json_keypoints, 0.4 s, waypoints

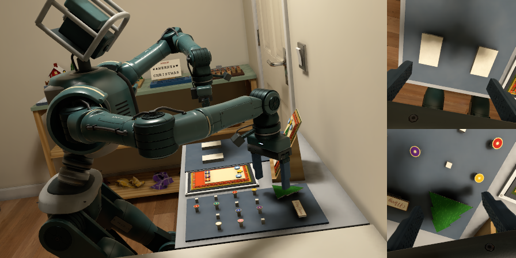R 519 -278 53, 0 1 -100, -58 82 1, 85. L 375 116 122, -1 0 -100, 0 -100 0, 110. Base. Camera 388 -1293 535, -5 95 -30, 99 0 -15
{"right": {"points": [519.0, -280.1, 172.7, 549.4, -321.2, 52.0, 488.3, -235.3, 53.3]}, "left": {"points": [376.2, 115.8, 242.2, 375.3, 50.9, 122.3, 375.5, 180.5, 122.1]}, "base": [0.0, 0.0, 0.000]}

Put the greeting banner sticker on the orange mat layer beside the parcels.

{"right": {"points": [555.7, -362.9, 176.5, 562.0, -415.7, 56.0, 549.9, -308.0, 57.0]}, "left": {"points": [376.1, 115.0, 242.2, 375.4, 50.7, 122.0, 375.5, 180.3, 122.5]}, "base": [0.1, -0.3, 0.000]}
